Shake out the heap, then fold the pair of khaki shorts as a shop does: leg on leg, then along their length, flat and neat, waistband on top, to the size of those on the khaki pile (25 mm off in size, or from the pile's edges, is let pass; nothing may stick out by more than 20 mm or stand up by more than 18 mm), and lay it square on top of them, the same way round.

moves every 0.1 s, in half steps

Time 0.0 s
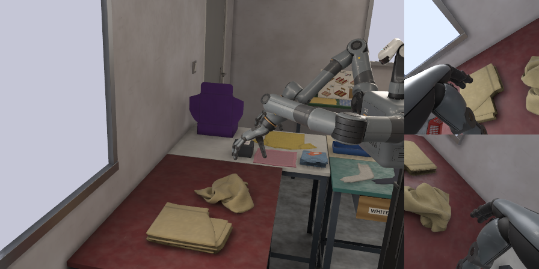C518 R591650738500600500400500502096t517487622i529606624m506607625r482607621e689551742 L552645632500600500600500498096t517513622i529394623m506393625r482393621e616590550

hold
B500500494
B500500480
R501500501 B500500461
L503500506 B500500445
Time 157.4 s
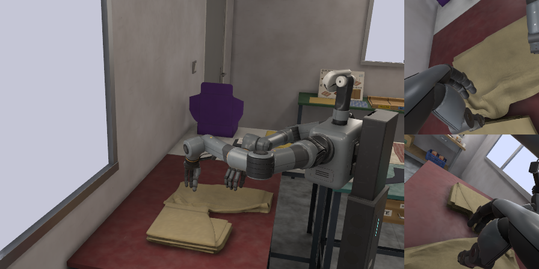C518 R548697668490598483440481422050t517514624i527579624m506580625r484580621e627663757 L497694659499598481510481402046t517484624i526422625m506421625r485423621e554633577

R529476591507530493500e553482558 L506464494510468502500m500497500
R530476588509530492500 L506464494510468502500
R532474588507530490500 L507462496508468503500
R532474588506530492500 L507462496511468503500
R531474590507528493500 L507464496511470503500
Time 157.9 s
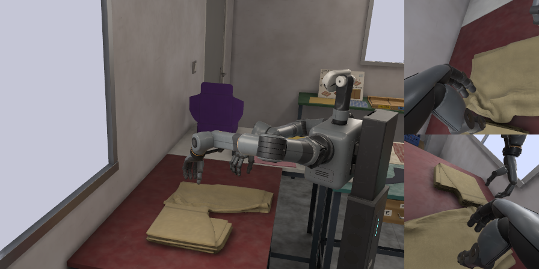C518 R556690693493599492419490442050t517513624i527580624m506580625r484580621e643658771 L499684657501600491540491409050t517486624i527420625m506420625r484420621e562616573

R529474591509528492500 L506464497510470502500
R530474588509530492500 L506464497508468503500
R530474588509530492500 L506464494508468503500
R528476584506528492500 L506466494510472502500
R519484551503516494500 L504478499506482500500
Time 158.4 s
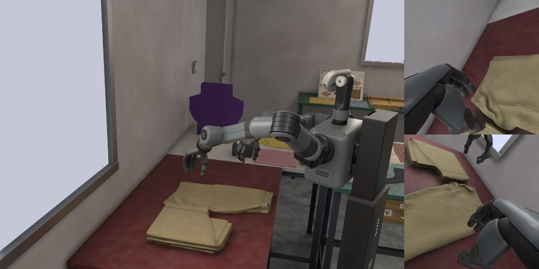C518 R564684715499600499407498464050t517513624i527580624m506580625r484580621e658651779 L500675657500600499562499422050t517486624i527420625m506420625r484420621e572597576

hold
R497500500501500499500 L499502499500500500500
L497502497
hold
hold
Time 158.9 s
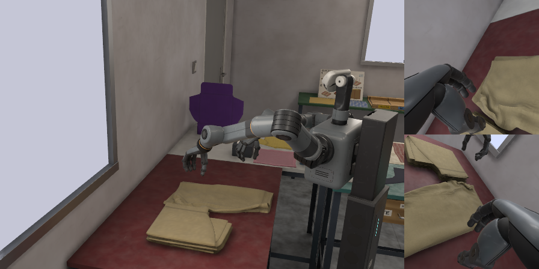C518 R564683717500600500406500466050t517513624i527580624m506580625r484580621e659650780 L500674657500600500564500423050t517486624i527420625m506420625r484420621e573596576

hold
R484516471500496500500t500505500i500495500m500495500r500495500 L484520510500516500500t500496500i500501500r500502500
R467532443500490500500t500509499i500497500m500498499 L469540516500530500500t500492499i500504499m500502499
R457538433500488500500t500504500m500498500r500498500e438518473 L459550518500534500500t500497500i500501500m500501500
R459536434500490500500t500504500i500498500m500498500r500498500 L459548518500536500500t500501500m500502500
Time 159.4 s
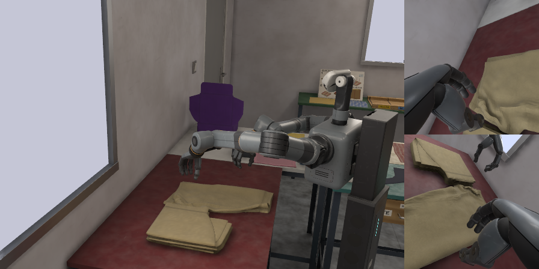C518 R558689706500600500409500460041t517519624i526576624m506577625r485576621e650654776 L494683660501600500547499411043t517482623i526422625m506421624r485422621e564612573

R463534436501490501500t501510498i500494499m500496499r500499500 L464544521501536501500i500499500
R466534436500488503500t500501500i500499500m500499500 L467542521500536503500
R466536436499488501500t500496500m500499500 L467544521500536503500
R464536437500490500500m500501501 L464546521501536501500t500501500e462572542
R463536436500490500500 L463548522500536500500
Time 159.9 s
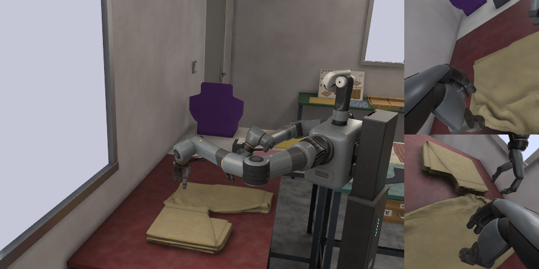C518 R548699688500600501413500450040t517519623i526575624m506575625r485575621e634659765 L484696666500600500513500401045t517484624i526422625m506422624r485422621e551640579

R464534437499488501500 L464544521499534501500
R464534437499488501500 L466544519500534503500
R467534440499490501500 L467544518501532501500
R481534463 L480544511500520500500
R495534489e496508487 L493542504
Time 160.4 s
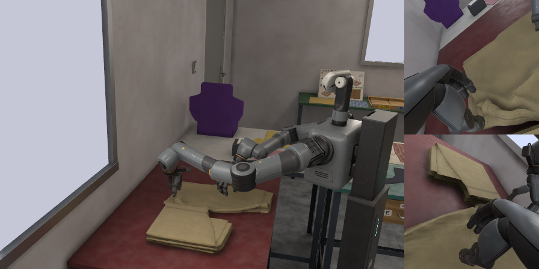C518 R540709674500600500418500443041t517518623i526575624m506576625r485575621e623663753 L477708671501600500487500401046t517484624i526422625m506422624r485422621e543653596

R500534500 L501540499
R503532500 L503538497
R503536500 L500540497
R499532501 L497538500
R499520501 L500524500
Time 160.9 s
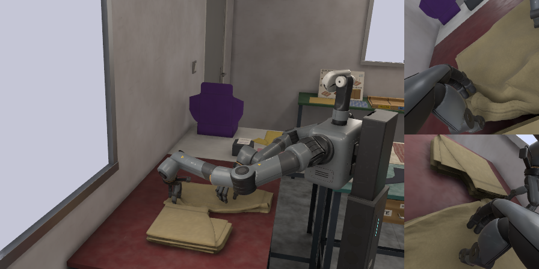C518 R540718674500600500418500443041t517518623i526575624m506576625r485575621e625666752 L477719670500600500487500401046t517484624i526422625m506422624r485422621e544658598

hold
hold
R501498499 L500498500
hold
hold
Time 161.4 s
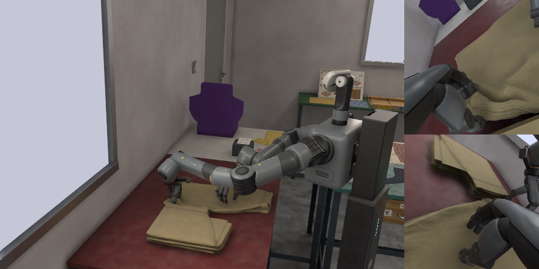C518 R540718674500600500418499443041t517518623i526575624m506576625r485575621e625667752 L477719670500600500488500401046t517484624i526422625m506422624r485422621e544658598

R500502500
R500504500
R500506500
R500506500
R501504501
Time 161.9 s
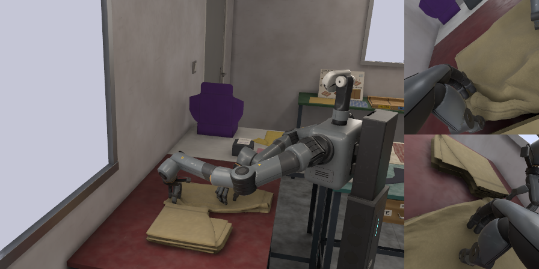C518 R540720674500600500418500443041t517518623i526575624m506576625r485575621e625667751 L477719670500600500488500401046t517484624i526422625m506422624r485422621e544658598

R501504501
R500504500
R500504500
R500506500
R500506500
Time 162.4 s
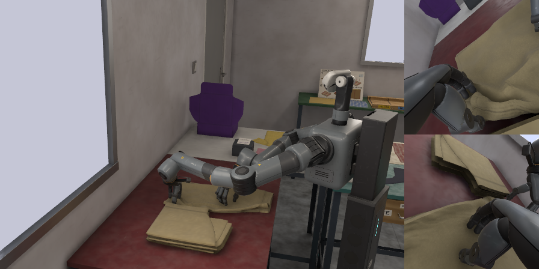C518 R540721674500600500418499443041t517518623i526575624m506576625r485575621e625668751 L477719670500600500488500401046t517484624i526422625m506422624r485422621e544658598

R500504500
R500506500
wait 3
Rt500501500 Lt500497500i500503500m500503500r500504500
L500502500t500495500i500505500m500505500r500505500
Lr500505500
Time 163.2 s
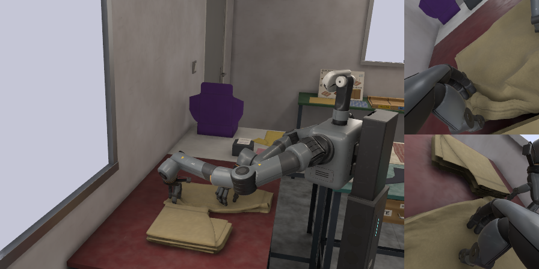C518 R540721674499600500418499443041t517518623i526575624m506575625r485575621e625668751 L477719670500600500488500401041t517482624i526424625m506425624r485425621e544658598

Rt499501501 Lt500496500i500505500m500505500r501506500
Ri500500501m500500499 Lt500496500i500505500m500504500r501506500
Lt500496500i500505500m500504500r501506500
Lt500496500i500505500m500505500r501506500
Lt500496500i500505500r501506500
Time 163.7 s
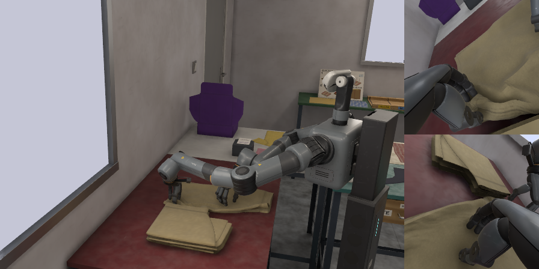C518 R540721674500600500418499443040t517518624i526574625m506575624r485575621e625668751 L477719670500600500488500401028t517476624i525432625m506432624r486434621e544658598

Rm500500501 Lt500495500i500505500m500505500r501506500
Rt500501500 Lt500495500i500505500m500505500r501506500
Rt500501499i500501499 Lt500495500i500505500m500505500r501506500
R501504501 Lt500495500i500505500m500505500r501506499
Lt500495500i500505500m500505500r501506499
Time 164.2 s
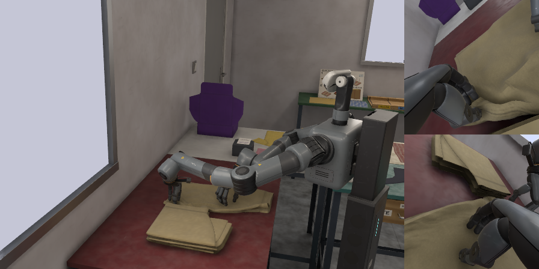C518 R540721674500600500418500443040t517519624i526575625m506575625r485575621e625668751 L477719670500600500488500401014t517469624i525439625m506439625r487443621e544658598

Lt500495500i499505500m500505500r501506500
R500504500 Lt500495500i499506500m500505500
Lt500494500i499506500m500505500r500505500
Lt500494500i499507500m500505500r500504500
R500506500 Lt500494500i499507499m500506500
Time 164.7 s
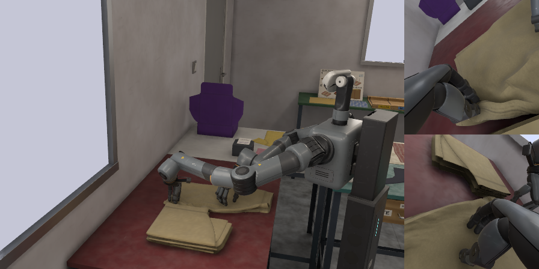C518 R540721674499600500418499443040t517518623i526575624m506575625r485575621e625668751 L477719670500600500488500401001t517463624i524446626m506446625r487451621e544658598

Lt500492499i499507498m500506499
Ri500500501 Lt500494499i500504499m500502499
Lt501487496i499508497m500504498
Lt502481494i499512496m500506497
Lt502478492i499514495m500507497
Ri500501500
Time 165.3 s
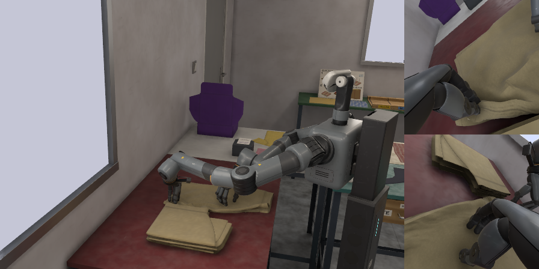C518 R540721674499600500418499443040t517518623i526575625m506575625r485575621e625668751 L477719670500600500488500401000t517463625i524447626m506448626r487452621e544658598

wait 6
Rt501501500i500501499 L497502500
hold
L500502500
hold
hold
Rt500502501
Ri500501501 L496498499503500500500
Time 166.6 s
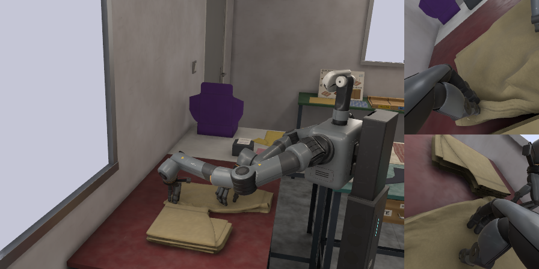C518 R540721674499600500418499443041t517518624i526575624m506575625r485575621e625668751 L477719670500600500488500401000t517463625i524448626m506448626r487452621e544658598

L492494500507498499500
Ri500500501 L489494500508498500500
R500504500 L490494501508498500500
Rt501501499 L492494500508498500500
L490492498510498499500
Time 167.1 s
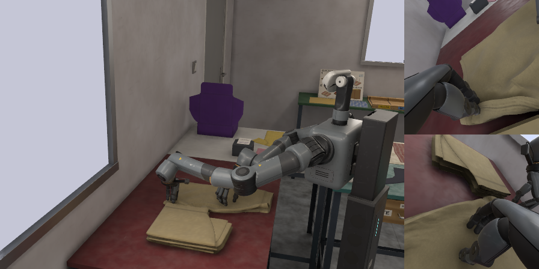C518 R540721674500600500418500443040t517519624i526575625m506575625r485575621e625668751 L475717670500600507489507401000t517463625i524448626m506448626r487452621e544659598

Rm500500499 L492492500509498497500
L492492500507498499500
Rt500501500 L490492501508498500500
R501506501i500500499 L490498498511496500500
Rm500500501 L489502497511494500500m500506497
